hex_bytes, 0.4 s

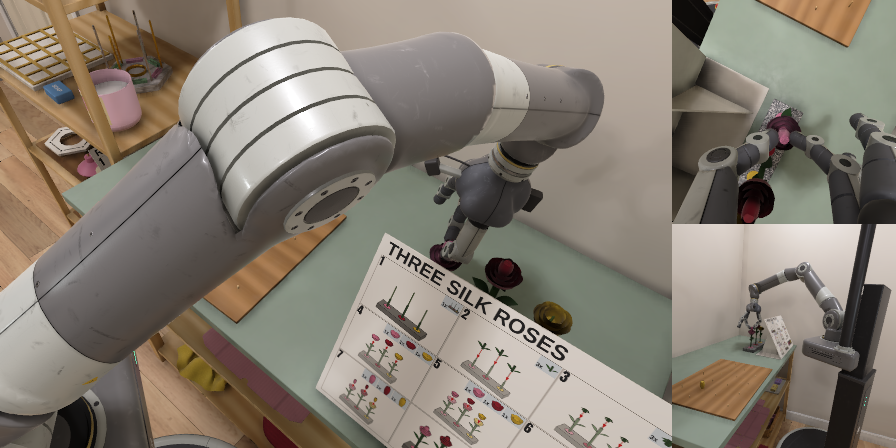R 206 573 486, -20 98 7, 27 -2 96, 12, tips 0 -19 176, 30 94 176, 0 17 178, -30 94 176. Camera 764, 2 74 67, 100 -3 0

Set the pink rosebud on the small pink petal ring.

7F67F181D800800800ECF80078B82F8008008008008BD848800800800
